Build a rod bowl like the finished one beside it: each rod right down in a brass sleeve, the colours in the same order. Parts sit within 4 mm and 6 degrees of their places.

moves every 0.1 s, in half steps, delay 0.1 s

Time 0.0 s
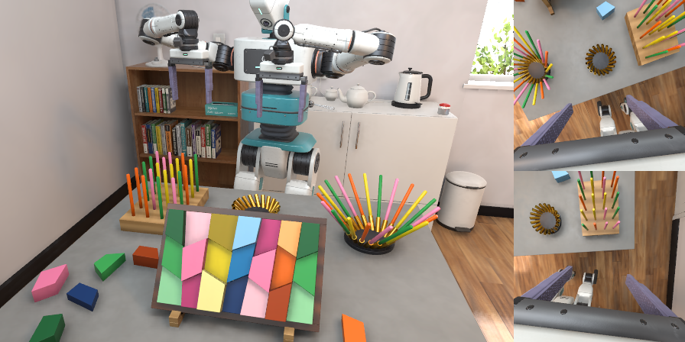C523 R444571568500600500408500538128e398514627 L521577531500600500407500538128e595521533

hold
B495500504
B482500514
B466499527
R505496505 B455499536
B452498538
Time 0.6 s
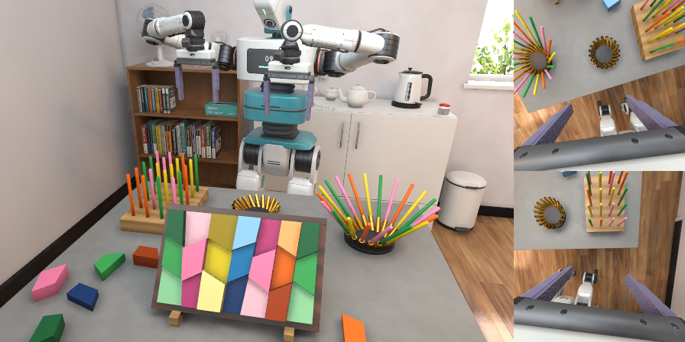C523 R454571574500600500405500531128e404514629 L533577542500600500405500531128e606521550

L502500500 B458499533
B472499522
hold
L495502495
R495504495
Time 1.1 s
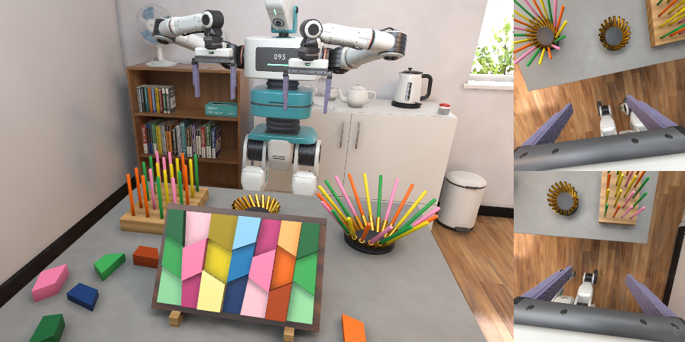C523 R463571581500600500403500525128e409514633 L544576555500600500403500525128e617521568

hold
hold
hold
hold
R494510474493500503460
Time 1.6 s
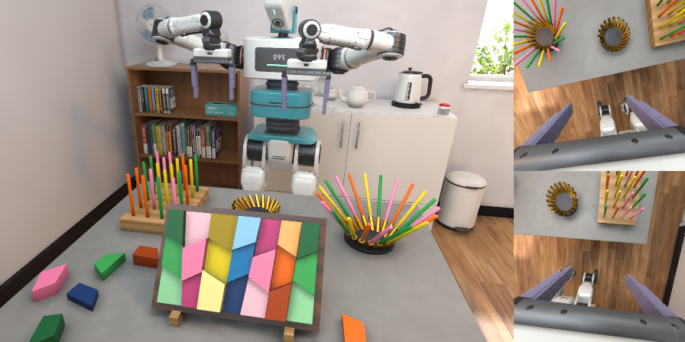C523 R462571581500600500403500525128e409515633 L543577554500600500403500525128e617521567

R488518444487502505460
R483526414478504507460
R479530395469504509500
R476532388465502510460e508508481
R476530388462504512460
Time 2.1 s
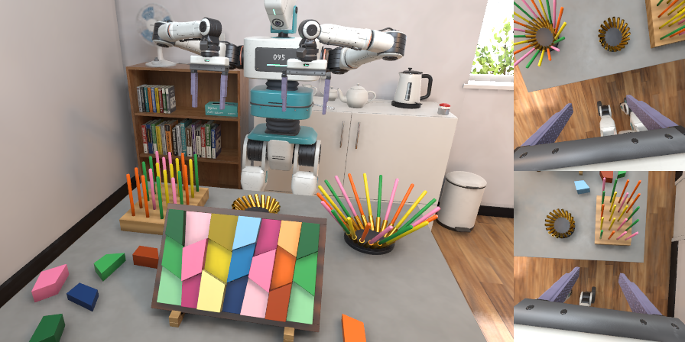C523 R458578558493598479404499528088e411517627 L543577555500600500403500525128e617521567

R476530388460504512460
R476532388460504512460
R476536390462504512460
R477538392462504512470
R480548399463504510500
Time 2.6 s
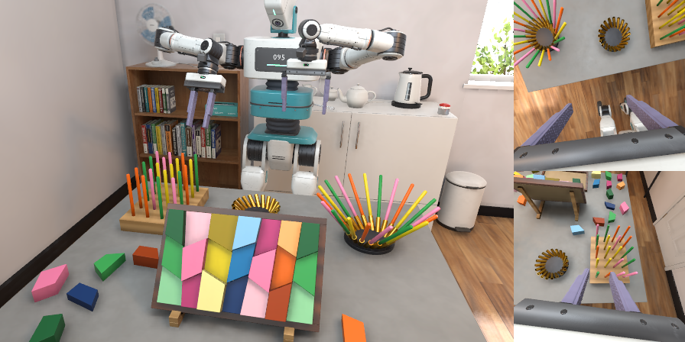C523 R451587529482584449405499532042e414524619 L544576555500600500403500525128e617521567

R482556408467502509500
R487554438473502508500
R495546468482502506500
R501526488
hold
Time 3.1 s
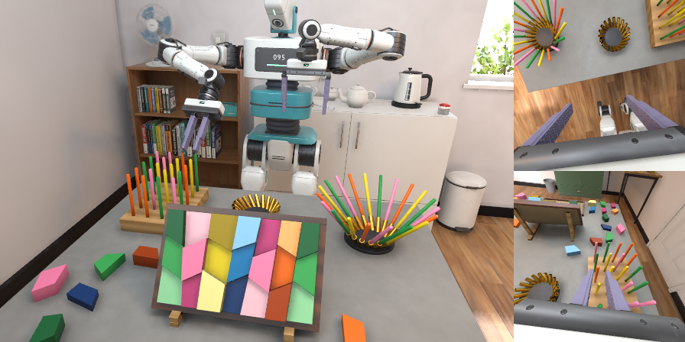C523 R449600514476571434406499534028e417533614 L543576555500600500403500525128e617521567

R498500500498500500500
hold
hold
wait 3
R498498498
hold
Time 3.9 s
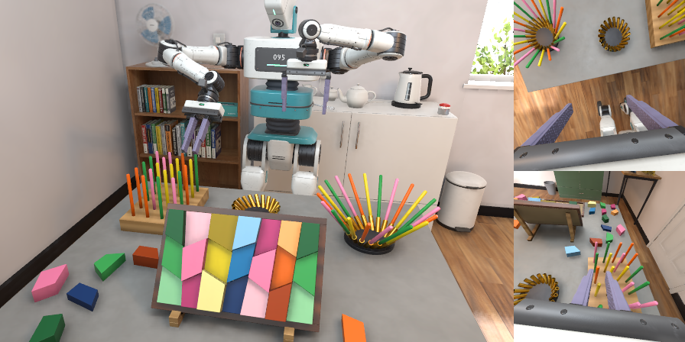C523 R448600514476571434406500534028e417533614 L544577555500600500403500525128e617521567

hold
hold
R500526500e503504497
R500550500
R500560500
R500558500
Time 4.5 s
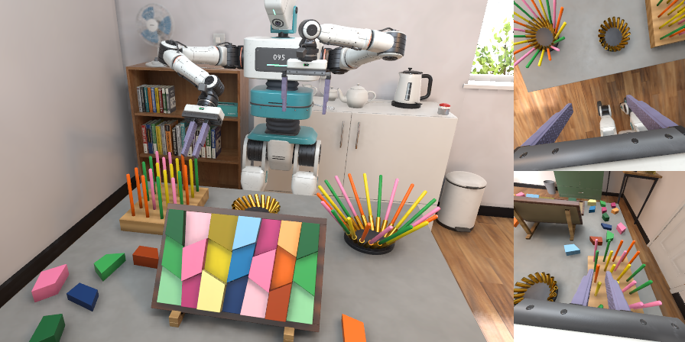C523 R448606514476571434406500534028e418536613 L544577555500600500403500525128e617521567

R500552500
R500540500
R500522500
hold
hold
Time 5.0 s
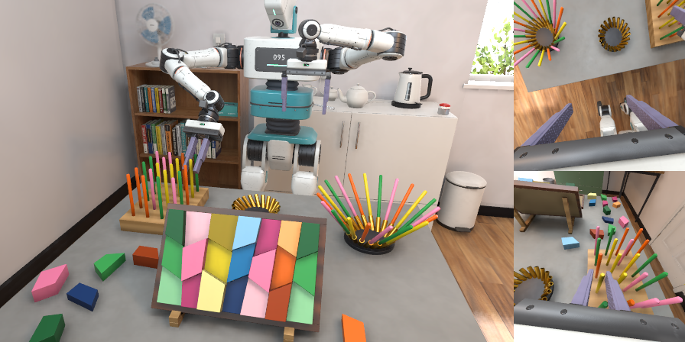C523 R448617514476571434406500534028e419541611 L543577555500600500403500525128e617521567

R500500500500500500472
hold
hold
hold
hold
hold
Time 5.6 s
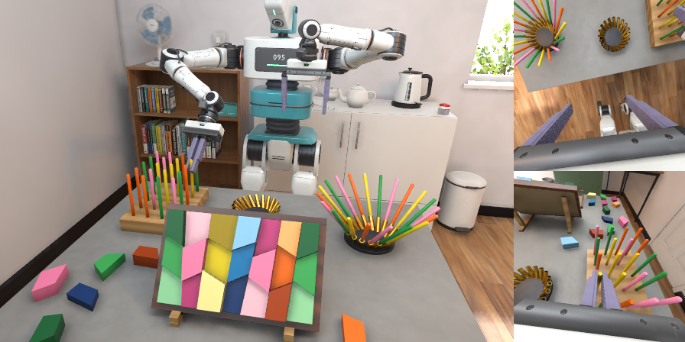C523 R448617514475571434406499534009e419541611 L543576555500600500403500525128e617521567

hold
hold
R502486500
R502470500
R502448498
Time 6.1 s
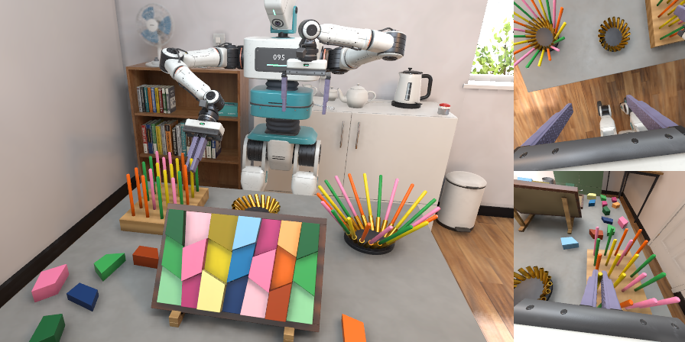C523 R448614514475571434406499534008e419540612 L543577555500600500403500525128e617521567

R502432500499500496500
R500424502497504485500
R495428505498510475500
R505442507497512469500
R519460508495512466500
